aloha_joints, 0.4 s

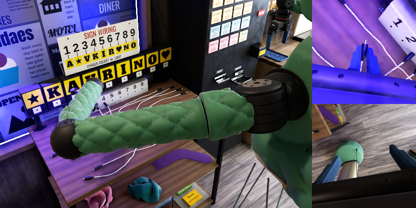R joints 83 82 -70 135 -81 100 -126, 507 -401 367, 0 0 -100, 0 -100 0, 110. L joints 70 62 -85 92 54 -71 77, 851 536 83, 33 27 -91, 63 -77 0, 13. Torso joints 717. Base. Camera -305 800 928, 71 -42 -57, -53 -85 -2
[1.214, 1.078, -1.477, 1.612, 0.950, -1.233, 1.352, 0.12, 1.449, 1.437, -1.218, 2.362, -1.421, 1.743, -2.206, 1.00, 0.717, 0.000, 0.000, 0.000]

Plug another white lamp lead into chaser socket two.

[1.200, 1.060, -1.483, 1.588, 1.024, -1.052, 0.935, 0.00, 1.448, 1.437, -1.219, 2.362, -1.422, 1.742, -2.207, 1.00, 0.718, 0.000, 0.000, 0.000]
